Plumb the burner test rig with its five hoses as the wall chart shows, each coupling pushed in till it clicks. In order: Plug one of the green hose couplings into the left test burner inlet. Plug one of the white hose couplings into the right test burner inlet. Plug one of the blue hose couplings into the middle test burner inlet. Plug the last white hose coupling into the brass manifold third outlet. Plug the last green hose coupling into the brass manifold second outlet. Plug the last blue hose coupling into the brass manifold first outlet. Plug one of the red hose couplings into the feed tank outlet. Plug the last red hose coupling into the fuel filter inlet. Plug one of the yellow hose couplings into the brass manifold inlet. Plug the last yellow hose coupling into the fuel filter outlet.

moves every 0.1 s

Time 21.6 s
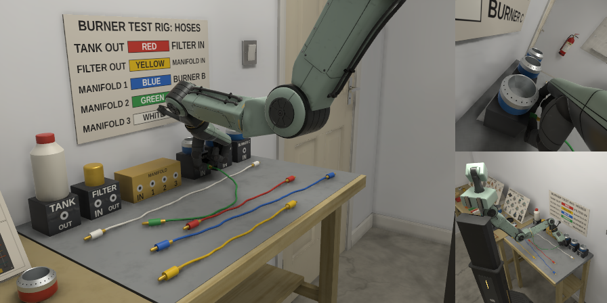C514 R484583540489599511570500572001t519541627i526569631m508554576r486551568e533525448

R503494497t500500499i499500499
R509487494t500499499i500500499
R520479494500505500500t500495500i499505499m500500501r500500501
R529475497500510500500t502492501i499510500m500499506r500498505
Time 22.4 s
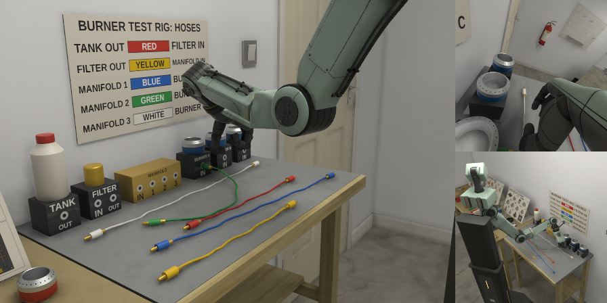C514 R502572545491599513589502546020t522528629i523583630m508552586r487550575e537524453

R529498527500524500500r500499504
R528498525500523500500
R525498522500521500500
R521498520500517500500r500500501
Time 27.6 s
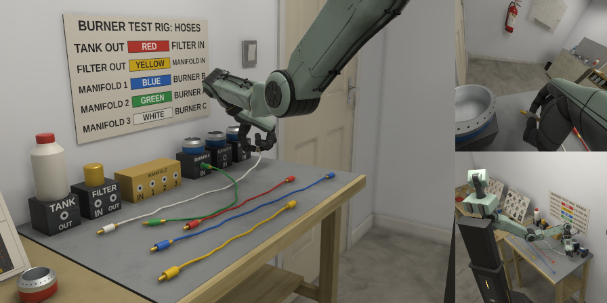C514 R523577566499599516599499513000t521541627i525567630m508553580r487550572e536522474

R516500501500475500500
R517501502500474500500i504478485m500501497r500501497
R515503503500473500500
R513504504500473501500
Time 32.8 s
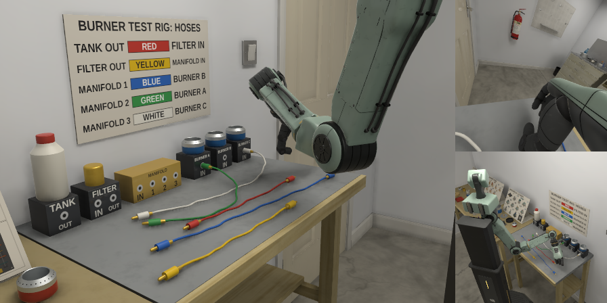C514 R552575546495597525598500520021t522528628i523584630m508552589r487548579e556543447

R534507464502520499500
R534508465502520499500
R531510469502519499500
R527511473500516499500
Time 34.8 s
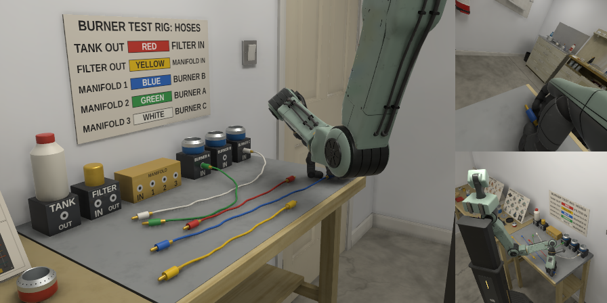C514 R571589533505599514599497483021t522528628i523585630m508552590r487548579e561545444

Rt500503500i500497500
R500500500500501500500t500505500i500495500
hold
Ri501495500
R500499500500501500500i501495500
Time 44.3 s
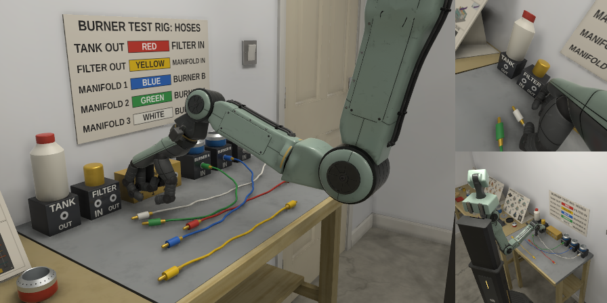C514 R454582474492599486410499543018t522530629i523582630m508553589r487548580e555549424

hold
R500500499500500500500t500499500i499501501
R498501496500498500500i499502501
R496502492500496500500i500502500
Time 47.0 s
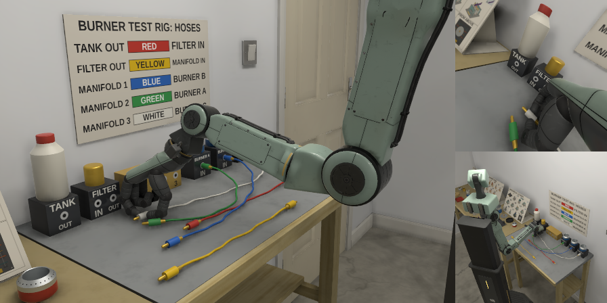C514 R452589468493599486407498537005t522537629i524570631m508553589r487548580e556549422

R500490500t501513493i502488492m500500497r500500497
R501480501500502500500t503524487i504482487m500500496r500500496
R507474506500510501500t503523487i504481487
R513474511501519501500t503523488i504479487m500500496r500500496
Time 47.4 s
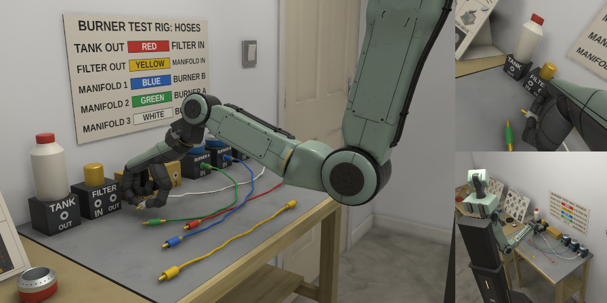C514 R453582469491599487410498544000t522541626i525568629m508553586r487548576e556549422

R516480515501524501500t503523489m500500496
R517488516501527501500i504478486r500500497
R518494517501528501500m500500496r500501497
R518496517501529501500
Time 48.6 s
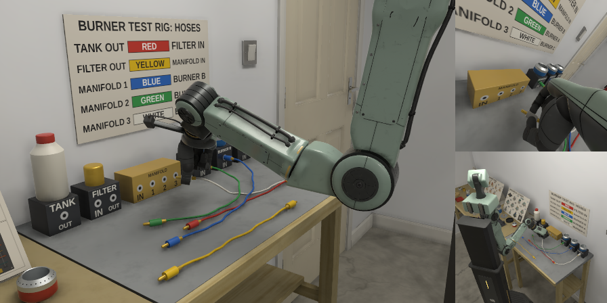C514 R476575493484598512515490598000t522542627i525568630m508554576r487552567e558549419

R514505519502529498500
R511507520502528498500
R504508523502526498500
R497509526501522498500
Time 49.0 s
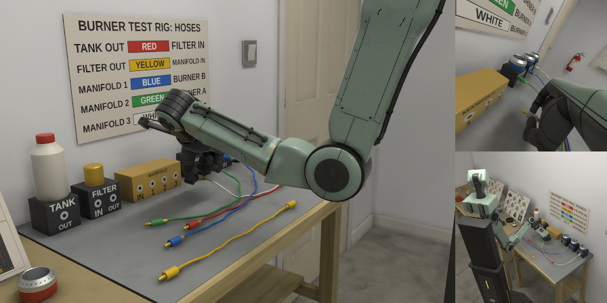C514 R481578502492598520554487583000t522542627i525568630m508554576r487552567e546547425

R491508523501515499500
R487506518501508499500
R488504512500503499500
R491502508500501500500
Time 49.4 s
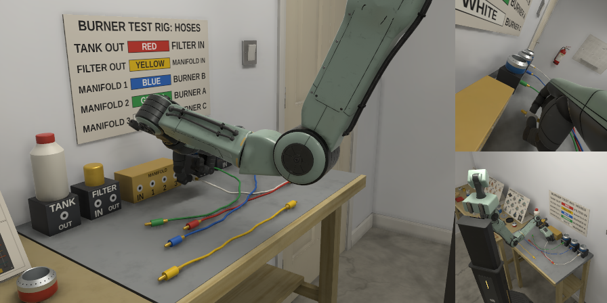C514 R476581511497598521566486574000t522542627i525568630m508554576r487552567e535542432

R494501505
R496501503
hold
R499500500
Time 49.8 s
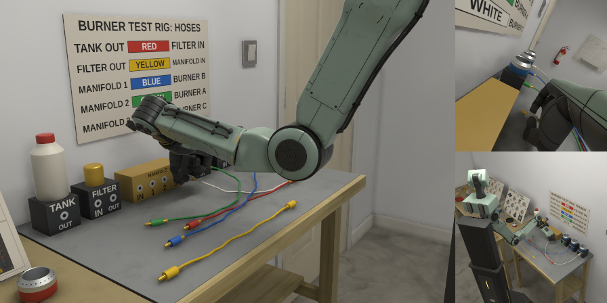C514 R474582512497598522567486573000t522542627i525568630m508554576r487552567e533541433

hold
R500500500t505521489
hold
R497501502500499500500
R494501504
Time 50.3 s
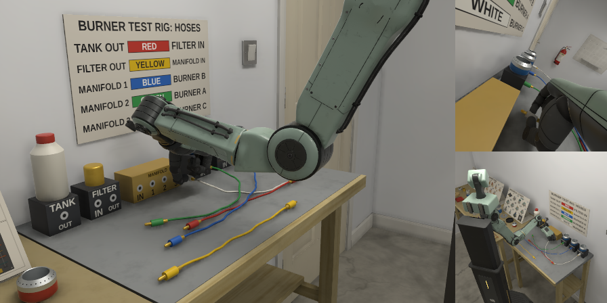C514 R473582513497598522566486574000t522542627i525568630m508554576r487552567e533541433

R492501506500498500500
R490501506
R491500506500499500500
R493499505
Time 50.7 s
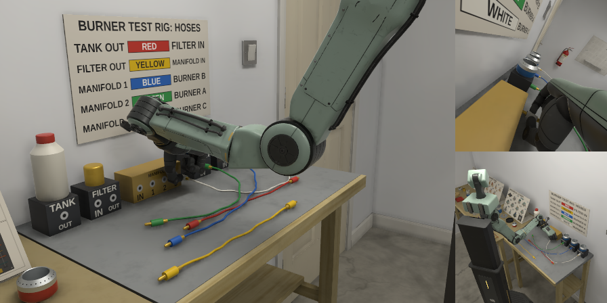C514 R470582515496598522564486575000t522542627i525568630m508554576r487552567e530539435

R495500504
R496500503
hold
R497500502
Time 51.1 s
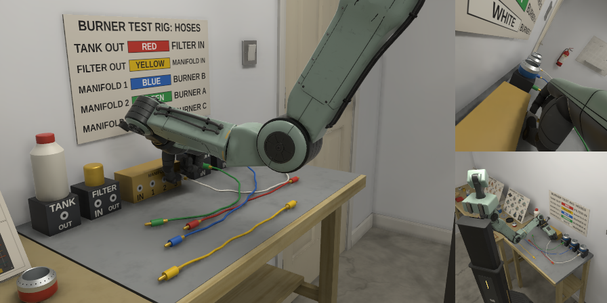C514 R469582516497598522564486575000t522542627i525568630m508554576r487552567e528538436

hold
hold
hold
R496499503500501500500
R494499504500503500500
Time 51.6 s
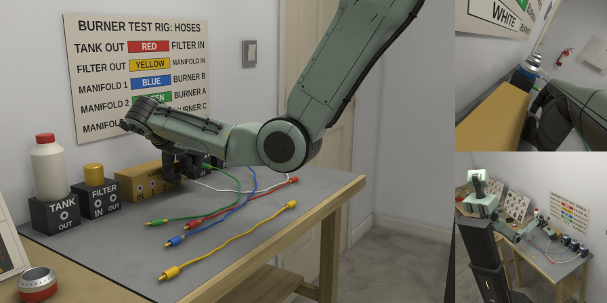C514 R468582517496598522565486575000t522542627i525568630m508554576r487552567e528538436

R494500504500504501500
R494499505500503501500
R492499506500502500500t506521489i505477482
R491499507500502500500
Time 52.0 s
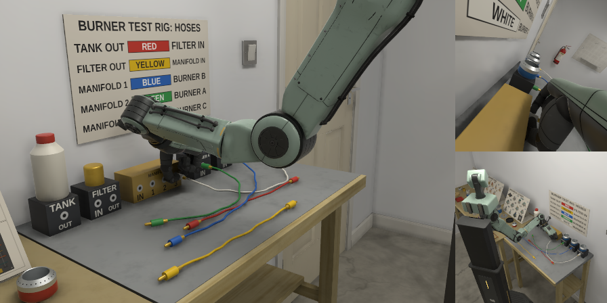C514 R467582517497598522568486572000t520542627i525568630m508554576r487552567e525536438

R491499507t505522487i505478484
R490499508
hold
hold
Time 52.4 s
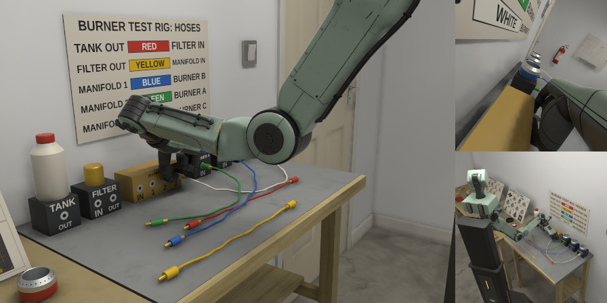C514 R466582518497598522569486571000t519542627i525568630m508554576r487552567e524535439

R496500502t505517491i504482489
R499499500t502506498i501493497
R500500500t500499500i501500500
R500499499i500501500
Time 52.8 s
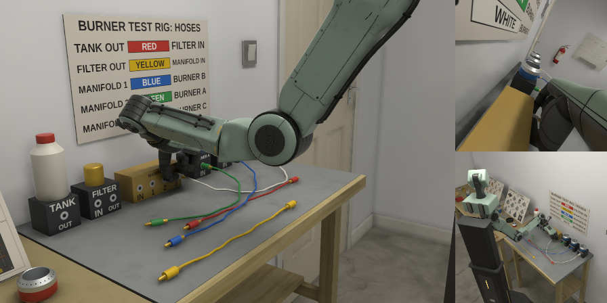C514 R466582518497597522569486571001t519542627i524568631m508554576r487552567e525536438

R504493495t500499500
R508486489500499500500t500499499i500501499
R510482479500495500500t500497500i500502499
R511481471499490500500t501493501i499508500m500499504r500498504
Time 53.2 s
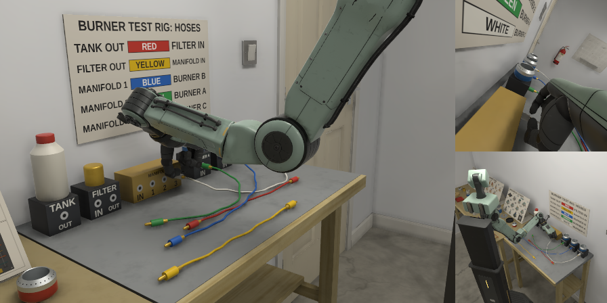C514 R469577513496597522567486573003t519540627i525570630m508554576r487552567e529539435

R509485465498485501500t502493502i498509500m500500507r500497507
R504493461498479501500t503495501i499507500m500500507r500497508
R500500460498475500500m500500507r500498507
R498503460497474500500m500499506r500499506
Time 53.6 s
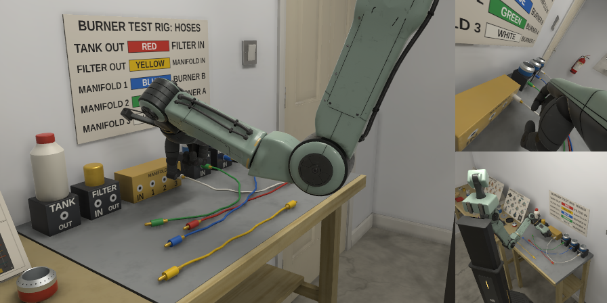C514 R471573496489598517542489590014t521533628i523579630m508553584r487549575e543546424

R497505459496474501500t501500500m500499505r500500504
R497505460497474501500
R497506460497473500500m500500502
R497508460496473499500
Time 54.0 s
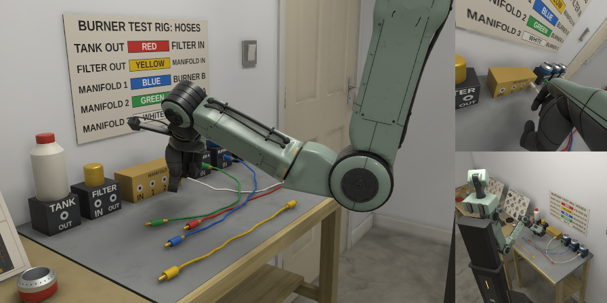C514 R469575478484599507503493600013t522533628i523579630m508552589r487548579e558549417

R497509462497475500500
R496511465497477500500
R497512473497482500500
R498512484498489500500
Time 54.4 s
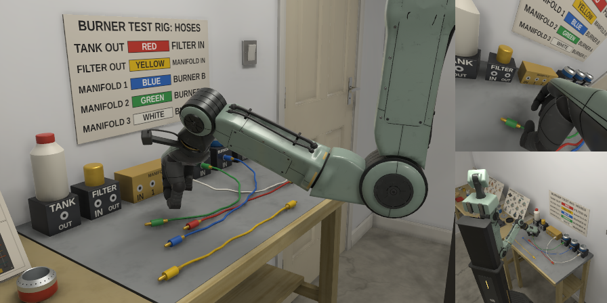C514 R468579463485599498470497595013t522533628i523579630m508553590r487548579e568550413

R499510492499495500500
R500505497
hold
hold
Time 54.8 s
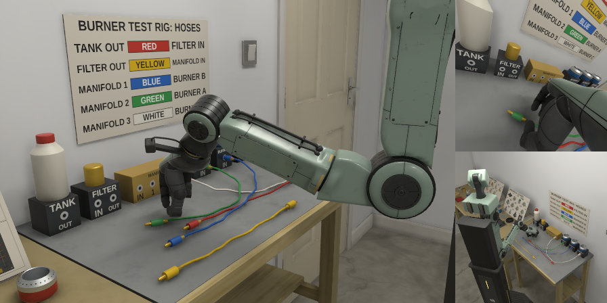C514 R468582461485599497466498594013t522533628i523579630m508553590r487548579e570550412

hold
R495502498
R490504496
R488509496
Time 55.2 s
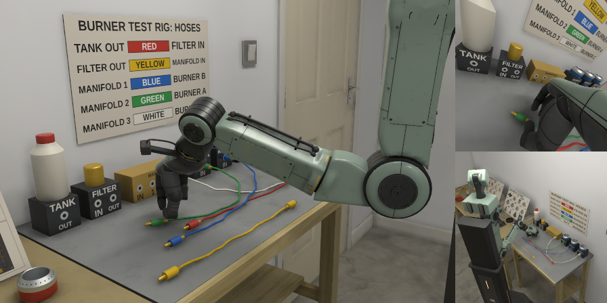C514 R465583460485599496466498594013t522533628i523579630m508553590r487548579e569550413

R489514496
R493514497
R498510499
R500506500
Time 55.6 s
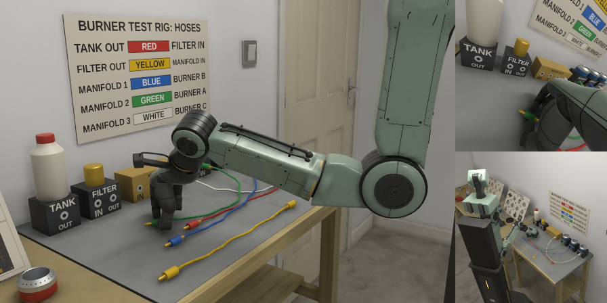C514 R462589459485599496466498594013t522533628i523579630m508553590r487548579e567550413

R500504500
R500502500499500500500
hold
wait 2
Rt500503500i500497500
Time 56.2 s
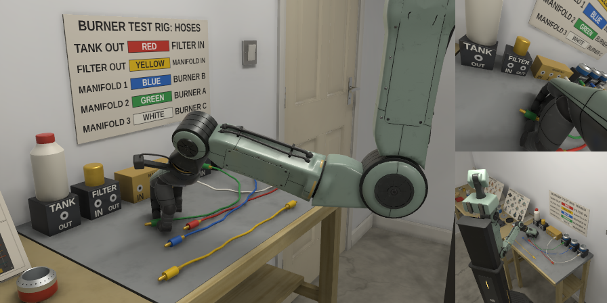C514 R462589459485599496466499594013t522533628i523579630m508553590r487548579e567550413

R500500500500499500500t500505500i500495500
hold
R501500500500499500500i501495500
Ri501495500
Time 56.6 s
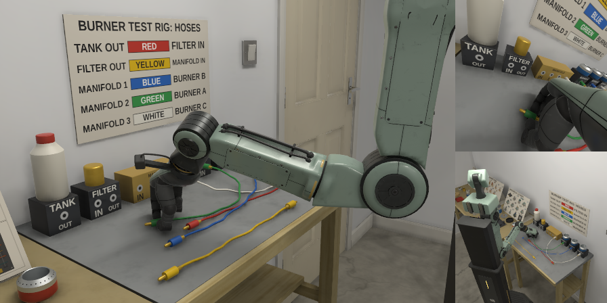C514 R462589459485599495464499593005t522538628i524573631m508553590r487548579e568550413

R500500500i501495500
R500500500500499500500t500502500i500495500
Rt500503500i500495500
Rt500503499i500496498
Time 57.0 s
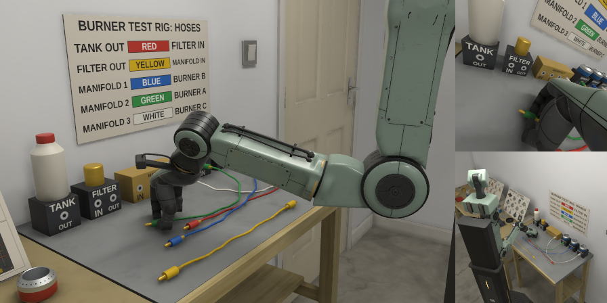C514 R462589459485599495463499593002t522539629i524569631m508553590r487548579e568550413

R500498500t501513493i502488492m500500497r500500497
R500490500t503522487i505480486m500499496r500500496
R500480502501501500500t504524486i505479485
R504473509503508501500t504524487i505478486m500500496r500500497
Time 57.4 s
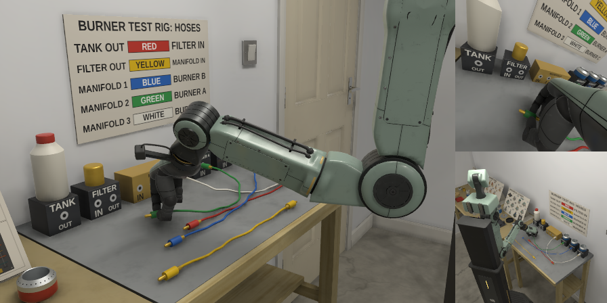C514 R463583460485599497466498594000t522541627i525568629m508552586r487548576e567550413

R509470517504516502500m500500496r500500497
R511477524506522502500m500500496r500500497
R512488528507525501500m500500496r500501497
R513495529508527500500i505477485m500500496r500501497
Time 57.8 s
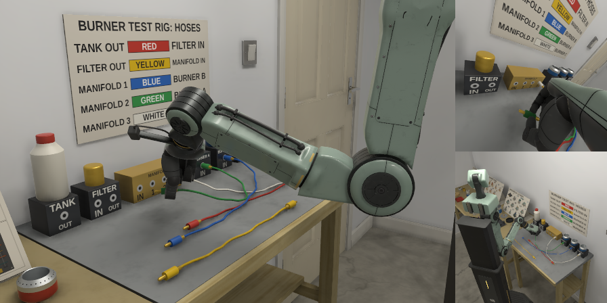C514 R468575471483598511499489599000t522541627i525567630m508552581r487549572e563550414

R513498530509527499500
R514501530509527499500m500500497r500501497
R513504530508527498500
R511506530508527497500t504524486m500501498r500501498
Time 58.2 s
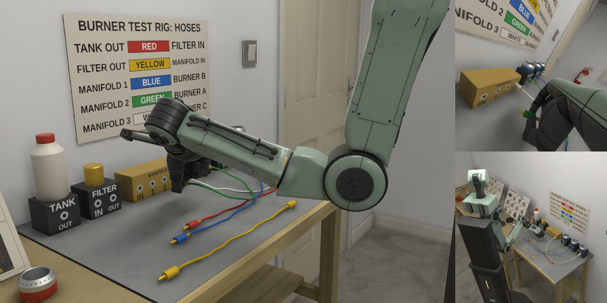C514 R474576485493596528538477590000t522541628i525567630m508552577r487550569e553549417

R508508531508526496500
R500509532506522496500m500502499r500501499
R491510531505517497500
R487509525503511498500
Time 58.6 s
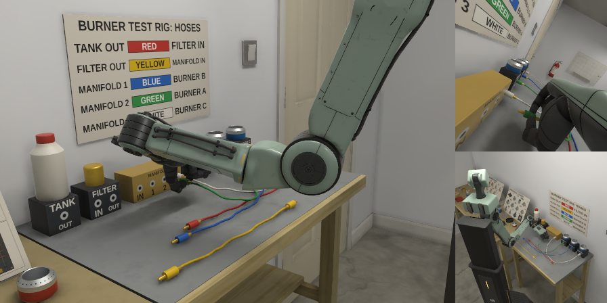C514 R474580499507593536561467572000t522541628i525567630m508554576r487551568e537544424

R486506519501505499500
R487504513501502500500
R490503509
R493501505500500500500
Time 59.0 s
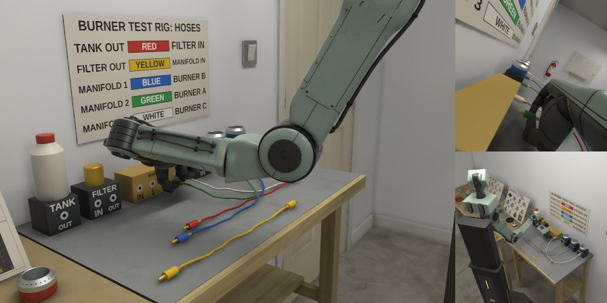C514 R469582504509592537564466569000t522541628i525567630m508554576r487551568e528540428

R495500503
hold
hold
R500500500
hold
